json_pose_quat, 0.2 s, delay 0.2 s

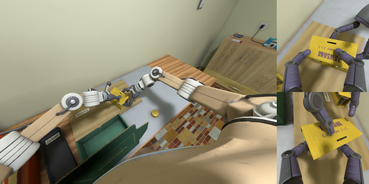R 503 -98 37, 21 69 -70, 96 -2 27, 70, tips 0 -44 146, 0 43 146. L 533 -45 89, 55 -44 -71, -71 -70 -11, 70, tips 0 44 146, 0 -43 147. Base. Camera 89 -32 596, 59 -26 -76, -40 -91 0
{"right": {"position": [0.503, -0.098, 0.037], "rotation": [0.168, -0.621, -0.680, -0.352], "gripper": 0.070, "thumb": [0.000, -0.044, 0.146], "index": [0.000, 0.043, 0.146]}, "left": {"position": [0.533, -0.045, 0.089], "rotation": [0.098, 0.843, -0.377, 0.370], "gripper": 0.070, "thumb": [0.000, 0.044, 0.146], "index": [0.000, -0.043, 0.147]}, "base": [0.000, 0.000, 0.000]}

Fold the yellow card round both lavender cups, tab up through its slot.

{"right": {"position": [0.501, -0.100, 0.027], "rotation": [0.146, -0.627, -0.673, -0.363], "gripper": 0.080, "thumb": [0.000, -0.051, 0.146], "index": [0.000, 0.045, 0.147]}, "left": {"position": [0.534, -0.045, 0.087], "gripper": 0.071}}
